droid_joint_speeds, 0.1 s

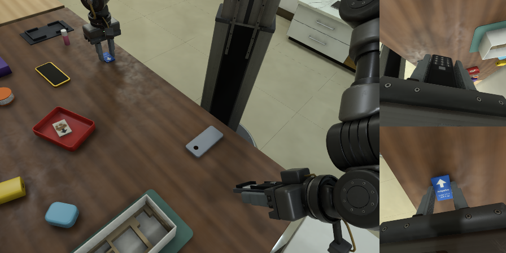R joints 8 67 -91 101 -8 -33 38, 114 -454 14, 0 0 -100, 83 -55 0, 33. L joints 44 -13 26 31 5 -93 22, 569 86 128, -31 -49 -82, 58 -78 24, 49. Torso joints 945. Base. Camera 827 -41 588, -64 -7 -77, -22 97 10

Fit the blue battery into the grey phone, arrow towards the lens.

[0.11, 0.24, 0.09, 0.57, -0.27, -0.32, 0.16, 1.00, 0.00, 0.00, 0.01, 0.00, 0.00, 0.00, 0.00, 0.64, 0.000, 0.000, 0.000, 0.00]
